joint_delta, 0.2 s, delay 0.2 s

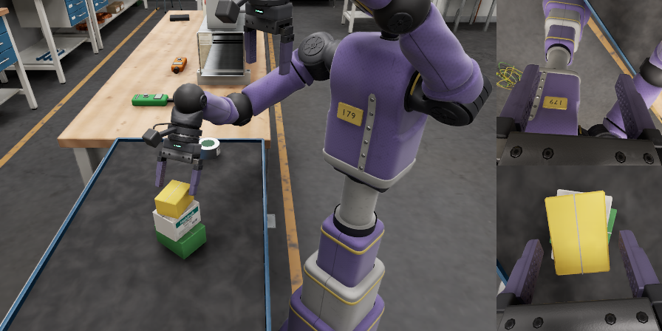R joints 48 32 -23 92 48 -94 -1, 463 -179 153, 45 22 -87, 43 -90 0, 68. L joints 144 -13 -119 39 152 -108 49, 324 -62 409, 0 0 -100, 0 -100 0, 68. Torso joints 556. Camera 766 363 618, -56 -60 -57, -73 68 0

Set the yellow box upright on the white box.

R551567515590592408561500 L499500500499500499499500
